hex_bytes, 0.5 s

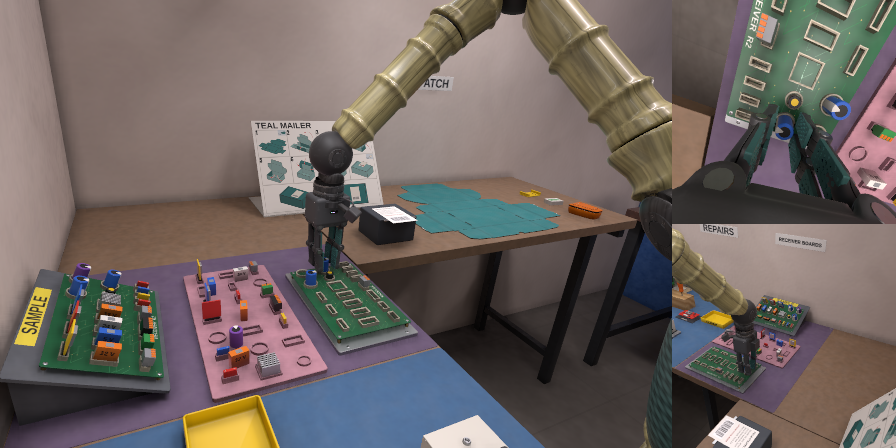R 0 403 814, 0 100 0, -87 0 -49, 26. Base. Camera 448, 2 37 93, 100 -6 0

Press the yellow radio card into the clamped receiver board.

80081F6F27FC80380EC4B800800800
